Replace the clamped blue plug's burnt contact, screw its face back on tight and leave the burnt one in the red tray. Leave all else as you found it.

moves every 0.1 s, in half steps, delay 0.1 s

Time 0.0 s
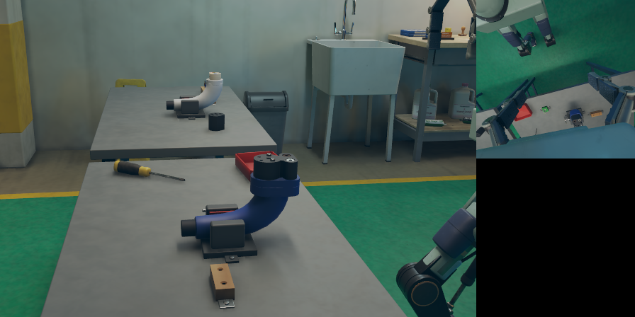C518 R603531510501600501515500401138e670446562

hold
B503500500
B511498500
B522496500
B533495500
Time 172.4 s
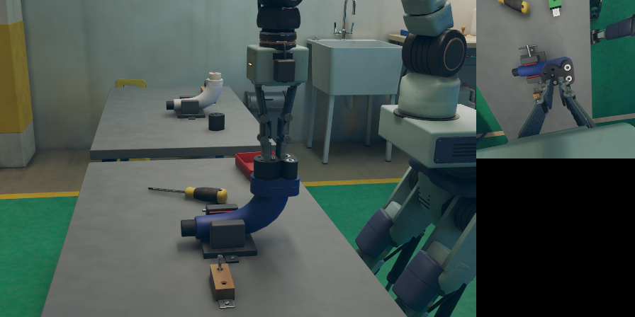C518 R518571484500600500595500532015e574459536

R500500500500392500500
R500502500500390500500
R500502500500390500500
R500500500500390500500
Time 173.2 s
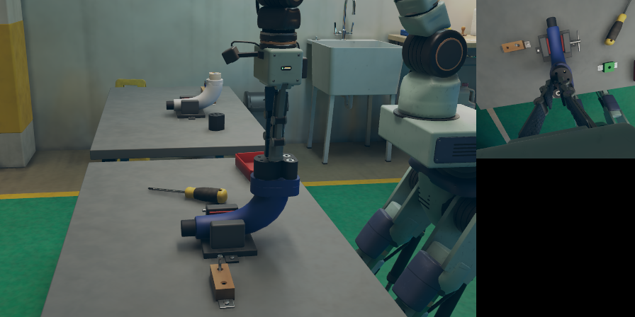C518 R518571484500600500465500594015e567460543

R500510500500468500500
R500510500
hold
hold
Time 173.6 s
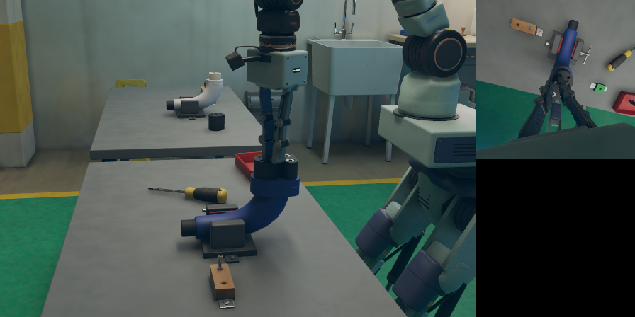C518 R518573484500600500435500576015e565461544

R500504500500548500485
R498504500500596500500
R500504500500616500500
R500504500500618500500
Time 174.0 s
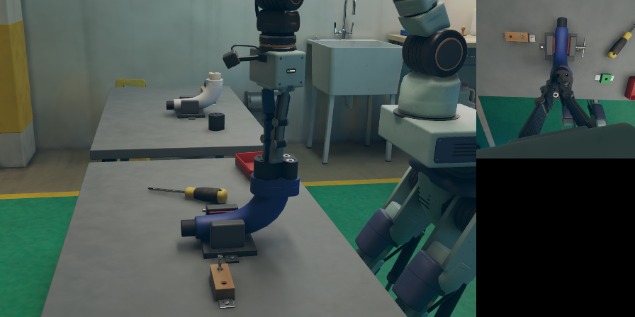C518 R517573484500600500464500593009e567460542

R502512502500616500500
R502510500500616500500
R502510500502616500500
R500510500502616500500
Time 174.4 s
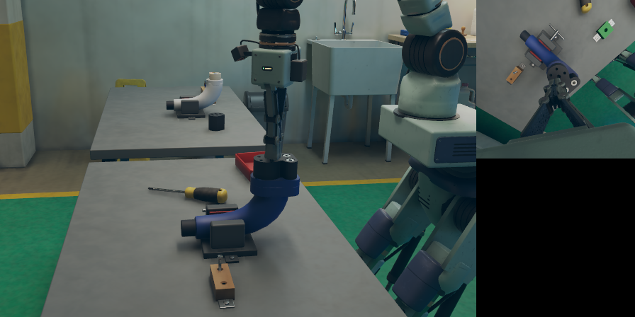C518 R518572484500600499548501588000e570459539

R500510500500616500500
R500510500500616500500
R500510500500616500500
R500510500500616500500
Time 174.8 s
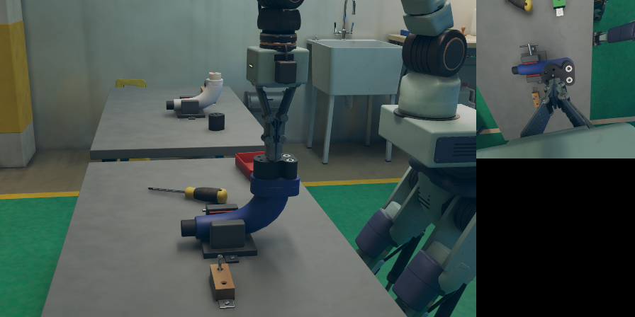C518 R518572484499600499598501521000e574459535

R500510500500616500500
R500510500500616498500
R500510500500616498500e516504474
R500510500502618500500
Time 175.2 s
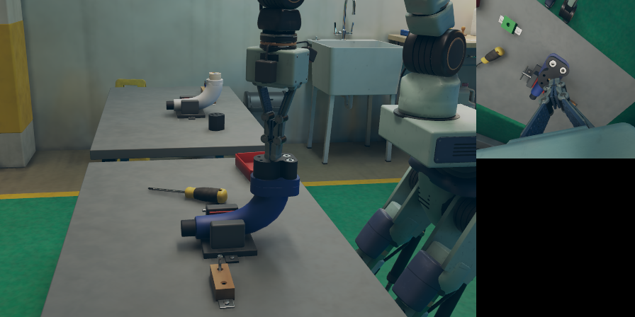C518 R518572484500600499579500439000e577459531

R502508500502616500500
R502508502500616500500
R502508502500616500500
R502508502502616500500
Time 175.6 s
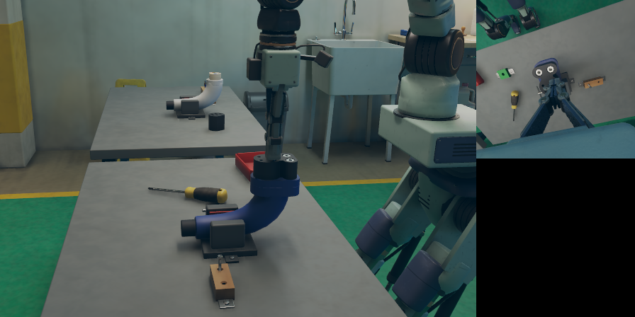C518 R518572484500600499505499400000e580459527

R502508500502616500500
R502508500500616500500
R502508500500616500500
R502508500500616500500
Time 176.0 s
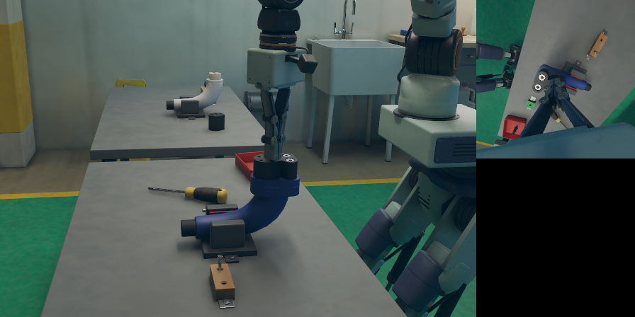C518 R518572484500600500427500432000e584460522

R502508500500616500500
R502508500500618500500e522512468
R502508500500616500500
R502508500502616500500
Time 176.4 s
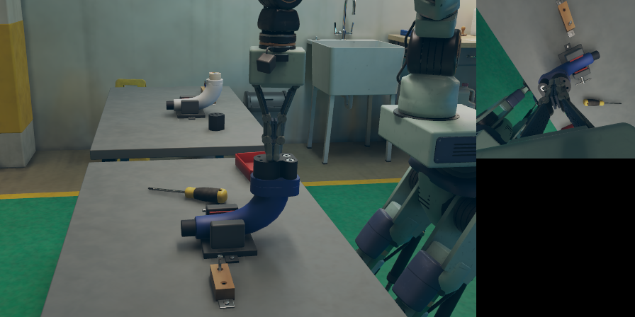C518 R518572484500600499401500512000e587462517

R502508500500616500500
R502506500500608500500
R502506500500568500500
R502506498502524500500
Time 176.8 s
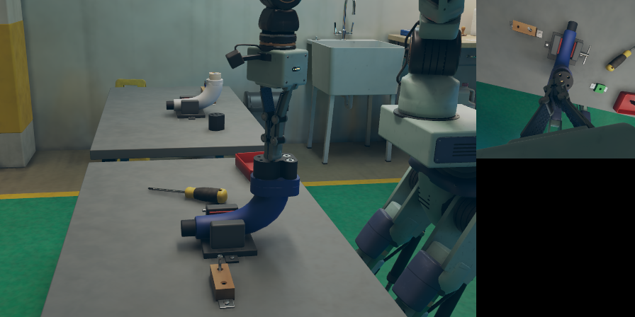C518 R518573484500600499443501582000e591464511

hold
hold
R502506500500500500512
hold
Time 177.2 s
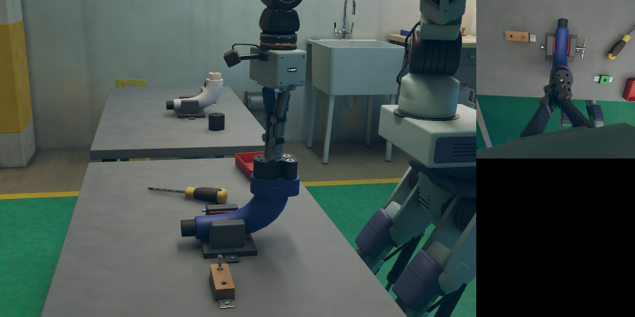C518 R518573484500600500452500588000e592465510

hold
hold
R502506500500500498494
R500506500
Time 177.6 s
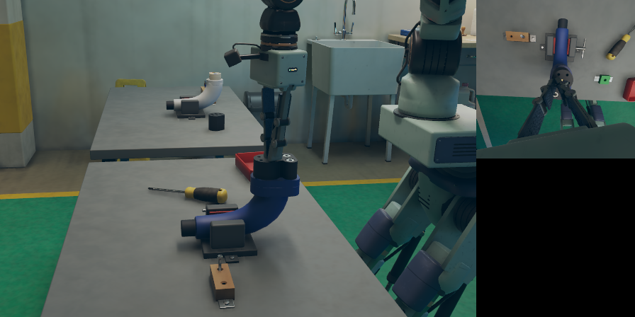C518 R518573484499600500452500588015e592465510

R500504502
hold
hold
R500506500500476500500
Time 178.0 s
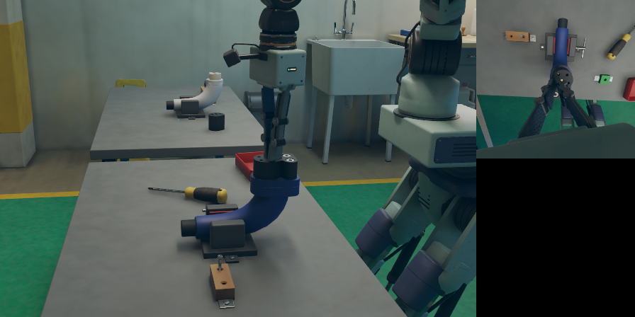C518 R518573484500600500453500588011e592465510

R500508500500456500500
R500508500500466500500
hold
hold
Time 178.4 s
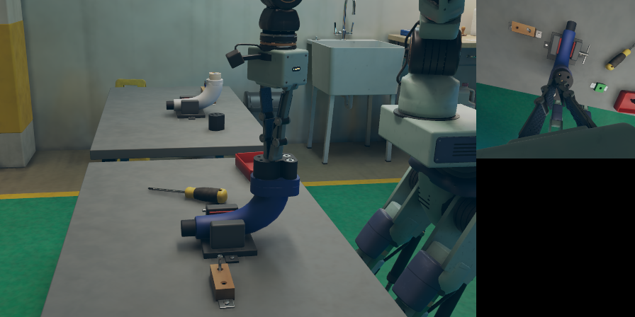C518 R518573484500600500436500577011e591464512

R500508500500524498493
R500508500500548500493e510514476
R500508500502556500493e523526458
R500508502502554500500e537548431
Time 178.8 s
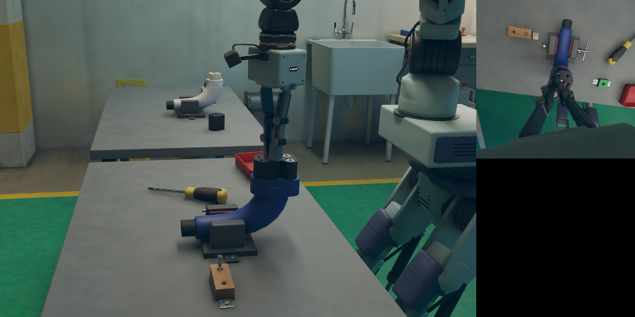C518 R518573484500600499449501586005e592465510

R500508502500542500500e539556427
R500508500500526502500e531552440
R500508500502518500500e523550450
R500506500502518500500e521554450
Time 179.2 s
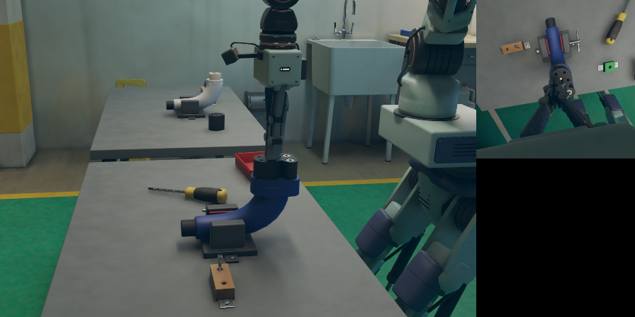C518 R518573484500600499478501598000e599474498

R500506500502518500500e521560450
R500506500502518502500e519568448
R498506498502518500500e517578448
R498506500500518500494e511594446
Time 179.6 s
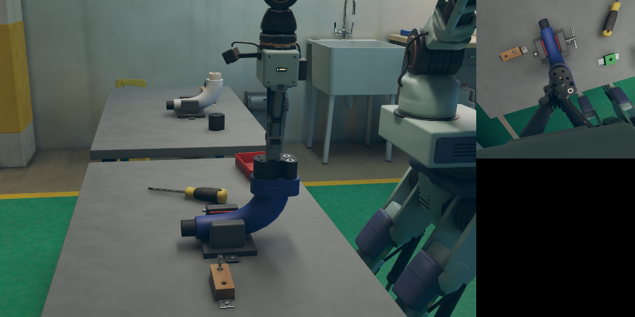C518 R518573484500600500492500600000e603486487

R498506498500516500500e507608448
R498504502502518502500e497642446
R498504500502518502500e483674452
R500504496e470660472
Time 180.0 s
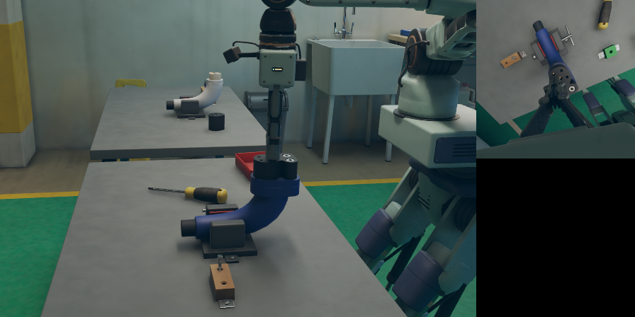C518 R517573485500600500506500600000e604510476

R502506496500504500500e462638491
R504506498e462612503
Re478560504
R502506500500500498500
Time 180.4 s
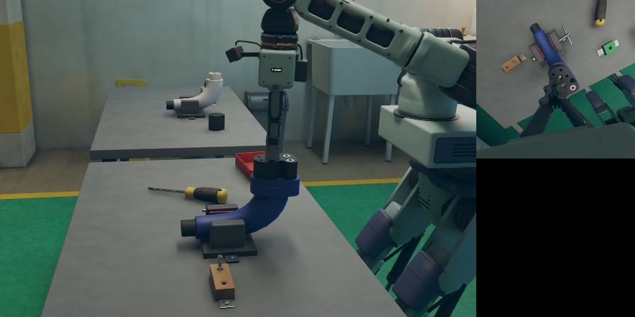C518 R518573484499600500511500599000e597539473

hold
hold
R502506500500500498512
hold
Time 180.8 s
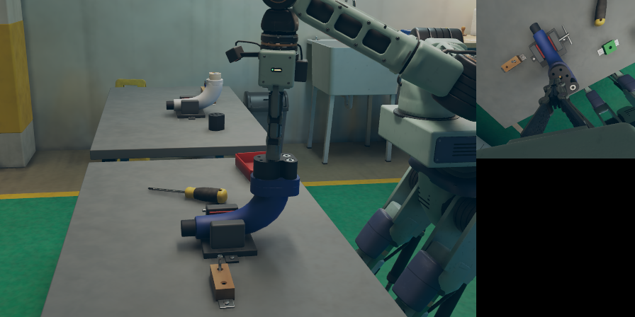C518 R517573484500600500511500599000e596541473

hold
hold
R502506498500500500494
hold
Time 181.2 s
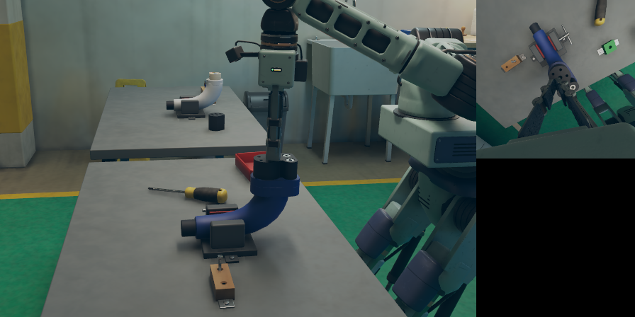C518 R518573484500600500512500599015e596541473

R502504498500498498500
hold
hold
R502506500500500498500
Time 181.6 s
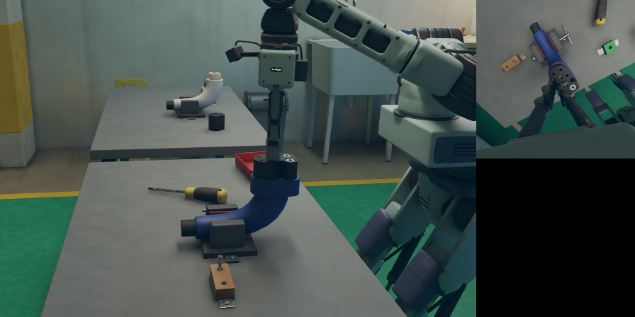C518 R518573484500600500511500599011e596541473

hold
hold
R502506500500454498500
R500506500502408498500
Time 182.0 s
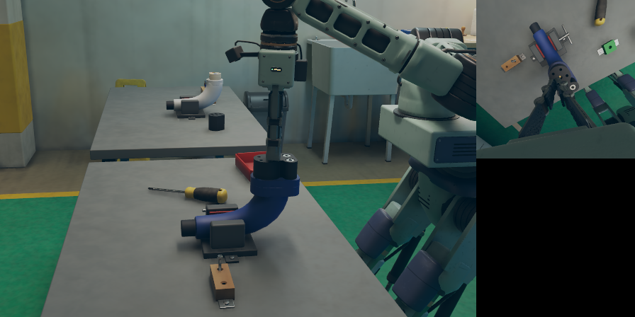C518 R518573484500600500507500600011e596541473

R500508500502392498500
R500508500502396498500
R500508500500434498500
R500508498500474498500
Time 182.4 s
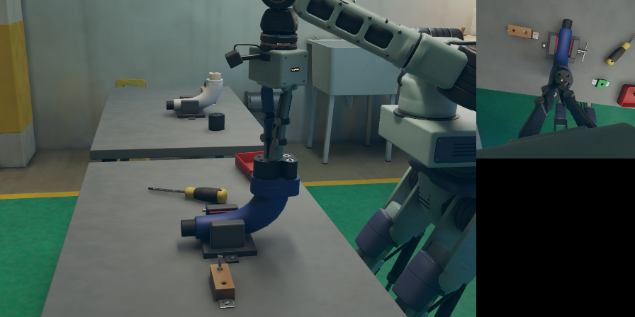C518 R518573484500600501439500579011e598537473

Re546360505
Re546362505
Re546362505
Re546362505
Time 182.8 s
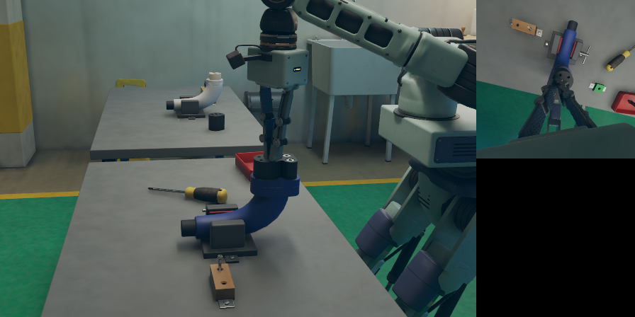C518 R518573484501600500435500576011e598537473

Re546362505
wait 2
R500508500500548500493
R498508500498590502493e534404502
R498508500498580500493e540386503
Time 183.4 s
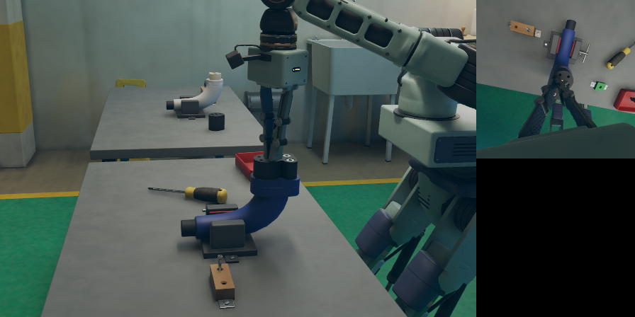C518 R518573484501600500446500584011e598536473

R500508498500552500500e522434506
R500508498502540500500e506484502
R500508498500538500500
R500508498500536500500e496516498
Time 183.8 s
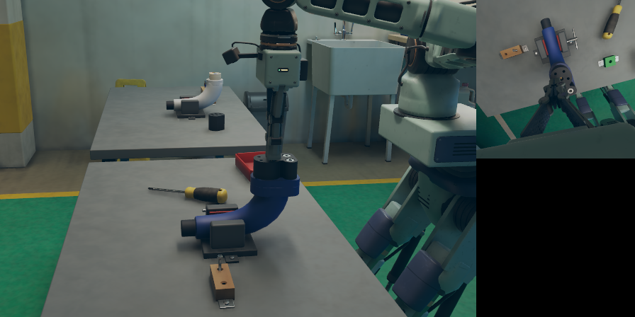C518 R518573484500600500490500599000e603520474

R498508500500530500500e484574492
R502508498500516500500
R502510500e478576498
R502510500500500498500
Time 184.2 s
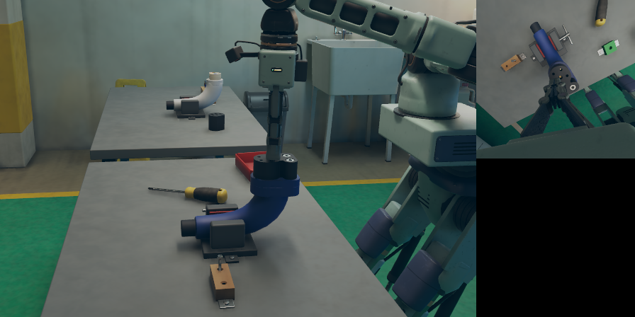C518 R518573484500600500511500599000e601529473

R500510500
hold
hold
R500510500502500500512
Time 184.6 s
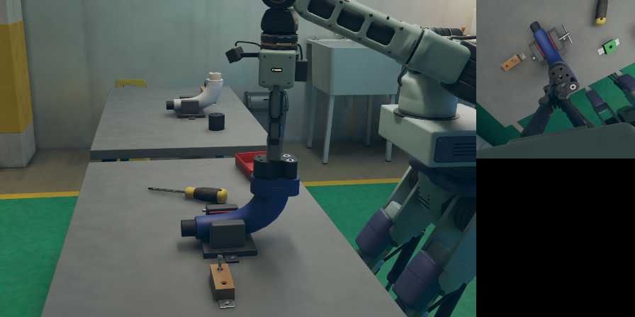C518 R518573484500600500511500599000e599535473

hold
hold
hold
R500510500500500498494
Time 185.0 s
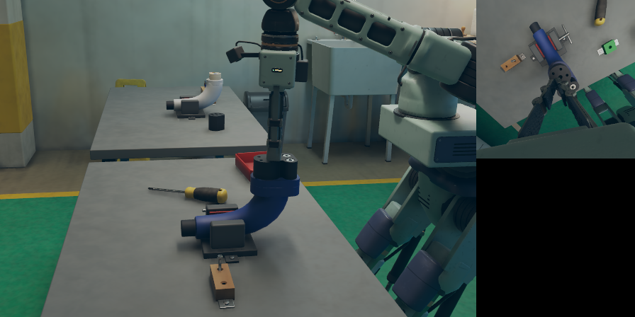C518 R518573484500600500511500599015e599536473

hold
R498510500
R498510500502498500500e492532502
Re490534502
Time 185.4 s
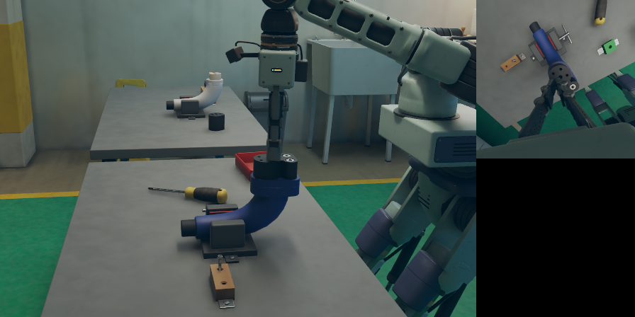C518 R518573484500600500511500599011e599535473

hold
hold
hold
hold
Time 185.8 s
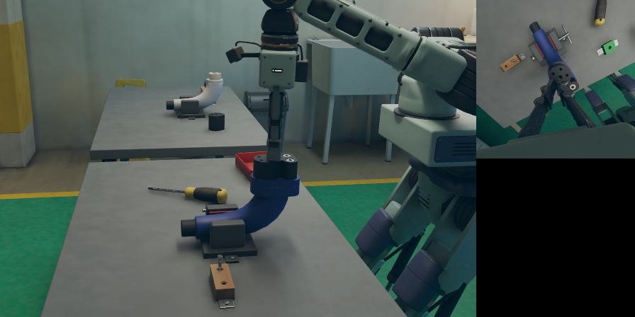C518 R518573484500600501511499599011e597539473

R496510500500456500500
R496510502500410500500
R496510502502390498500
R496512500502396498500
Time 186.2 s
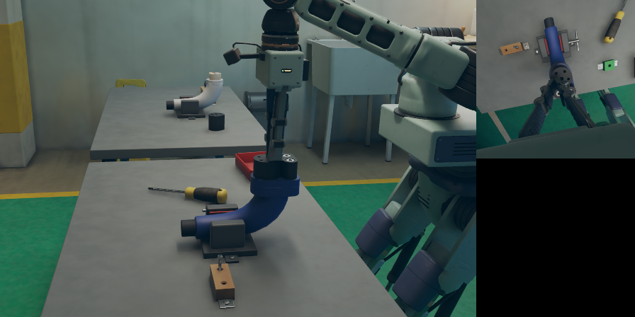C518 R518573484500600500469500595011e598538473

R496512498500434500500e540378505
R496512498500474500500e544336515
hold
hold
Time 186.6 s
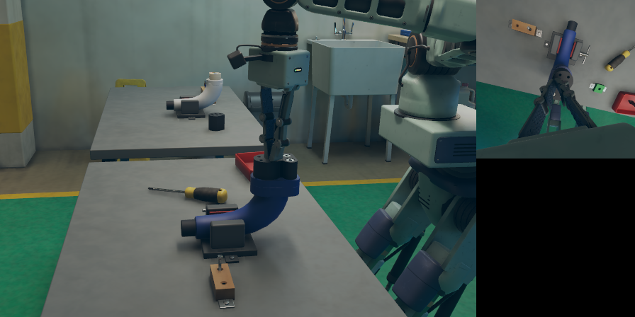C518 R518573484500600500435500576011e604517474

hold
R496512498500548500493e498516496
R496512496500590502493e496526494
R496512496500576502493e496520496
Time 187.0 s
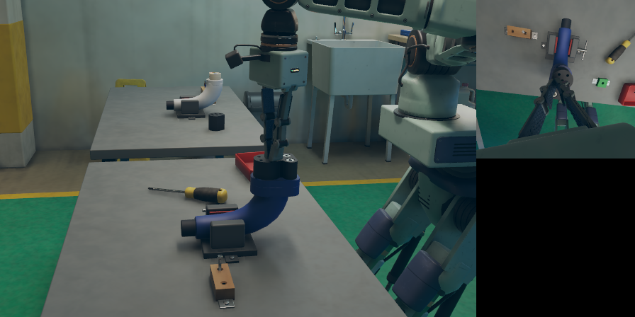C518 R518573484500600501454499589009e604515475

R496514498500542500500e496512498
R496514498498528500500e498510498
R496514498500524500500e498510498
R496514498500522500500e498510498
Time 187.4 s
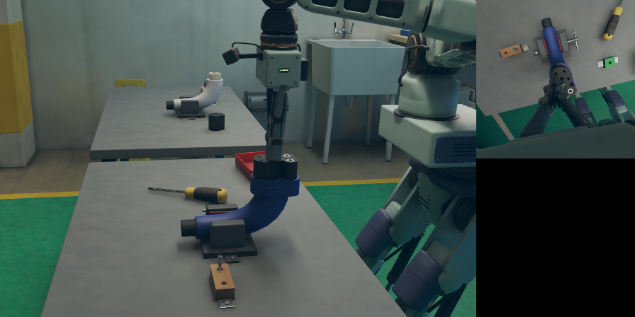C518 R518573484500600500486500599000e603517474

R496514498500524500500e500510498
R496514500500524502500e500520496
R496514500500524502500e492554492
R494512500500520500500e472616490
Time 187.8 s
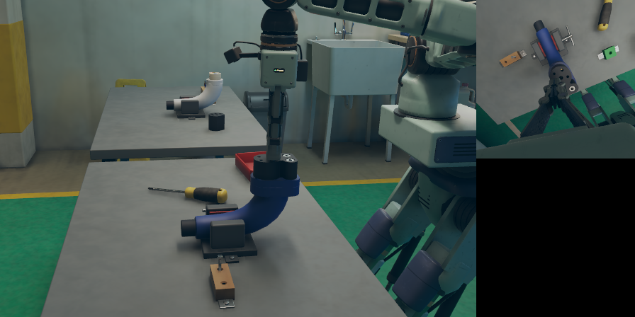C518 R518573484500600500504500600000e603519474

R498514498
hold
hold
hold
